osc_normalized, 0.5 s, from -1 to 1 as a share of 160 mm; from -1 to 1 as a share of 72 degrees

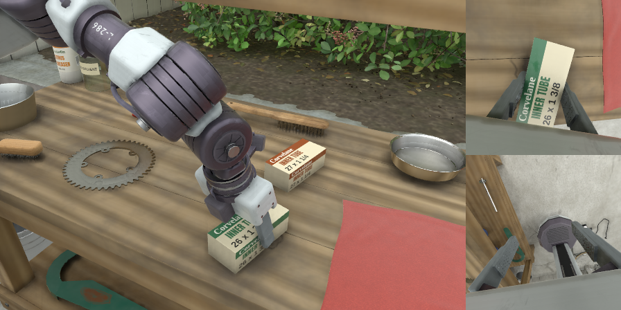R 505 74 973, 0 0 -100, 0 -100 0, 104. L 595 476 883, 10 33 -94, 96 -27 1, 58. Camera 770 69 1310, -39 75 -54, 89 46 1

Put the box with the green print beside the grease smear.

[0.000, 0.000, 0.000, 0.000, 0.000, 0.000, -1.00, -0.005, -0.003, -0.001, 0.000, 0.000, 0.000, -0.72]
